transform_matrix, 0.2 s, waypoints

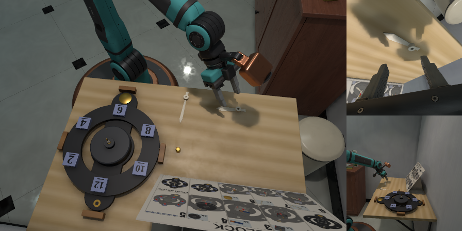R 292 -472 71, 20 -53 -83, 94 35 0, 58. Base. Camera -25 -801 741, 16 44 -88, 92 -40 -3
matrix: -0.294 0.935 0.197 0.292 0.771 0.354 -0.529 -0.472 -0.565 -0.003 -0.825 0.071; gripper: 0.058
base: 0.000 0.000 0.000

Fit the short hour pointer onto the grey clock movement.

matrix: -0.286 0.937 0.199 0.313 0.774 0.348 -0.528 -0.475 -0.564 0.003 -0.826 0.057
